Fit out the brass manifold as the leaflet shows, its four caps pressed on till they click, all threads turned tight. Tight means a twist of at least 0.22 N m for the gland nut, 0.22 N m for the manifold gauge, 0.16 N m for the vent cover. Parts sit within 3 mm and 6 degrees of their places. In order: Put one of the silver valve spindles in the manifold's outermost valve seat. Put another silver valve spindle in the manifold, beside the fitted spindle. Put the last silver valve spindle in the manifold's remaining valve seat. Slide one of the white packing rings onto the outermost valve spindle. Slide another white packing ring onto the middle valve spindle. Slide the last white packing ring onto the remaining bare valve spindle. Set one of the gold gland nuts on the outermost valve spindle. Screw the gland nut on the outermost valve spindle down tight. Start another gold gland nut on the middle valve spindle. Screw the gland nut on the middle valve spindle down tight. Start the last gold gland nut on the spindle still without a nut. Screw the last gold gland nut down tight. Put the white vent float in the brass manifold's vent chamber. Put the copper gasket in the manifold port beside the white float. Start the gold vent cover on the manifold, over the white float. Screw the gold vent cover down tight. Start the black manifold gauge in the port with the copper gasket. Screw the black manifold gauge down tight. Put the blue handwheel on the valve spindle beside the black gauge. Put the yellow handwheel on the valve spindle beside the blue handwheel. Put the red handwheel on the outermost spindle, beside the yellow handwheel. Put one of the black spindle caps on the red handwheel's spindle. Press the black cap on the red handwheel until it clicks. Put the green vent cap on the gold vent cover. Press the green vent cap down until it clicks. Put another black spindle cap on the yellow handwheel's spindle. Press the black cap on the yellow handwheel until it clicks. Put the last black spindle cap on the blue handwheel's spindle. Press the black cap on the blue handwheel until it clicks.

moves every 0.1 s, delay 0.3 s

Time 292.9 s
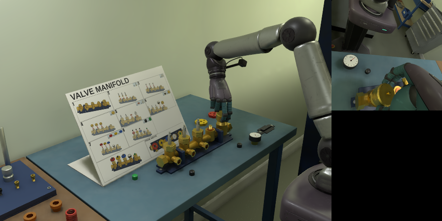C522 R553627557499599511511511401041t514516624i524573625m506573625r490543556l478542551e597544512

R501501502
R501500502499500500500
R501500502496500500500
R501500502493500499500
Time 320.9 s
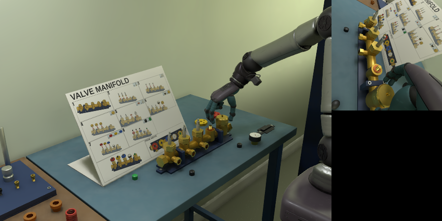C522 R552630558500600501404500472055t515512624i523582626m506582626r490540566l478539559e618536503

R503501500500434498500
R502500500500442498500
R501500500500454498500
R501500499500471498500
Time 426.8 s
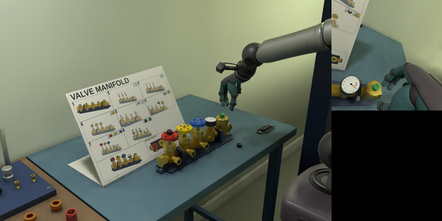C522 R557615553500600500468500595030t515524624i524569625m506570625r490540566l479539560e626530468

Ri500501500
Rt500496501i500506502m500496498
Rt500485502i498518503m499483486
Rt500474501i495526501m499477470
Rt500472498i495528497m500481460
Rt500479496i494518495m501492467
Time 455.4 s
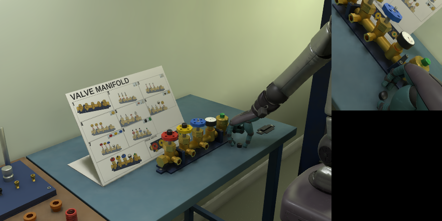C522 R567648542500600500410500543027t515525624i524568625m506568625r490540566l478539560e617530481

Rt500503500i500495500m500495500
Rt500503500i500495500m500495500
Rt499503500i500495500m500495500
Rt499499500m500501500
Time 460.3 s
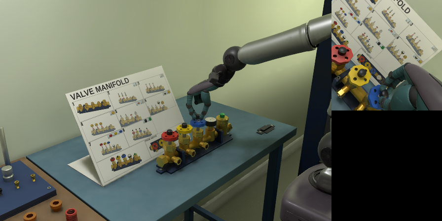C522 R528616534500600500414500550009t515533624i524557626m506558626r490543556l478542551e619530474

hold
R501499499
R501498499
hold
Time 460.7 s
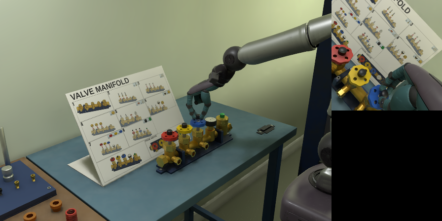C522 R528616534500600500414500550009t516533624i524557626m506558625r490543556l478542551e619530474

hold
R502500500
R502503500
R502504500
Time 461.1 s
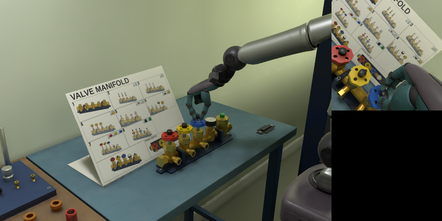C522 R528616534500600500414500550009t516533624i524557626m506558625r490543556l478542551e619530474

R501505500
R501505500t500507498m500496498
R501506500i498496498
hold
R501503500i499497499
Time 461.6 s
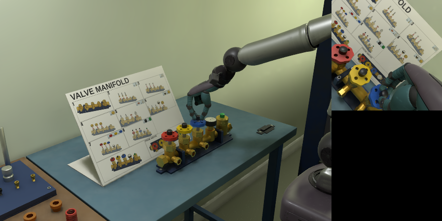C522 R528617534500600500414500550009t516533624i525557626m506558625r490543556l478542551e619530475

hold
Rt500510498i499495499m500496499
Rt500511497i499495498
Rt500510497
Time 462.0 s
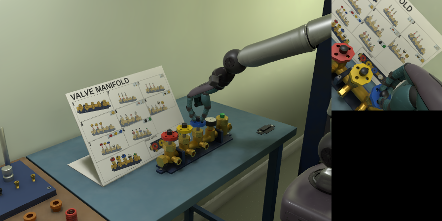C522 R528618534500600500414499550009t516532624i524557625m506557625r490543556l478542551e618530475

R502501500t500505498i499498499m500498499
Rt500499500i500501501m500500499
R502499500t500497500i500503500m500503500
R502497500t500496500i500504500m500504500
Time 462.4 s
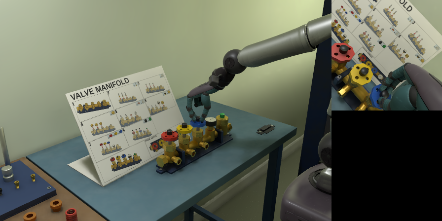C522 R528618534500600500414499550009t516532624i524556625m506557625r490543556l478542551e618530475

R503491500t500491500i501512500m500511500r500499502l501499502
R506485499t500495500i500511500m500510500r500499504l500499503
R511484499i500507500m500506501r501497505l501498506
R517489498r500499506l500499504
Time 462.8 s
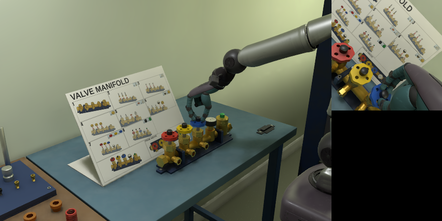C522 R528617534500600500414500550021t516527624i524563625m506563625r490542557l478542551e619530474

R517496498l500500503
R513501498t499500501i500499500r500501503l500500502
R508505499r500500502
R504507499r500500502
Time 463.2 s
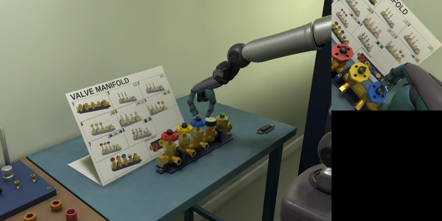C522 R532613533500600501414499550030t516524624i524570625m506569626r490540563l478540557e622530470

R503509499l501500501
R504511499i499500500
R504512499
Rl500499501
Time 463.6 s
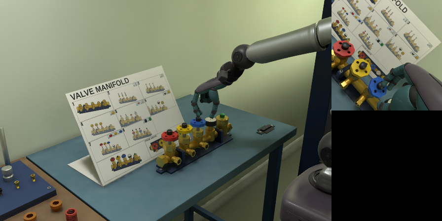C522 R534614533499600501414499550030t515524625i524569625m506569626r490540566l478540558e622530469

hold
hold
R504499499t500493500i499507501m500507500
R504487499t500485500i499518501m500515500
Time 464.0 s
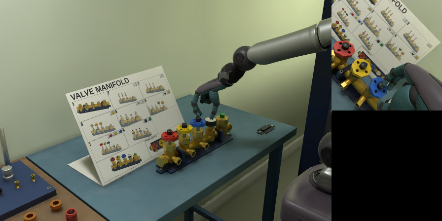C522 R534615533497600501414497550030t515524625i524570625m506569626r490541566l479539560e623530468

R502469500i499520500
R501454501i500511499
R501449500i501500500
R501451500i501496500
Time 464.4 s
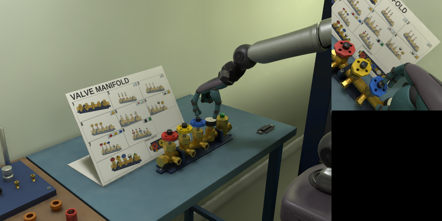C522 R535611533499600500414499551056t515512625i523586626m506582626r490541566l478539560e624530467

R501459500
R501468500
R501481500
hold
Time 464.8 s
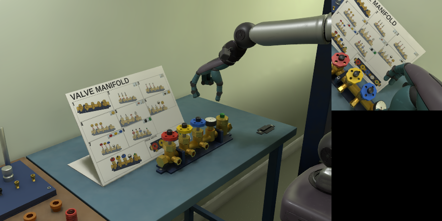C522 R535594533500600500414499550060t515509625i524585625m506584626r490541566l478539560e626530463

hold
hold
hold
hold
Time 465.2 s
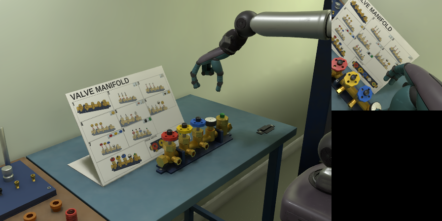C522 R535589532500600500414500551060t515509625i524585625m506584626r490541566l478539560e626530463

hold
hold
hold
hold
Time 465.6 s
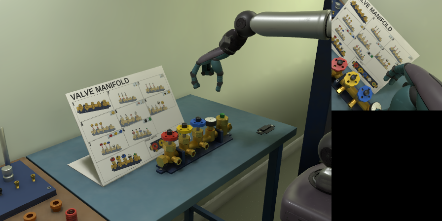C522 R535589532500600500414500550060t515509625i524585625m506584626r490541566l478539560e626530463

hold
hold
hold
hold
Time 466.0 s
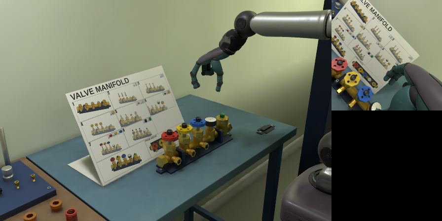C522 R535589533500600500414500550060t515509625i524585625m506584626r490541566l478539560e626530463

done
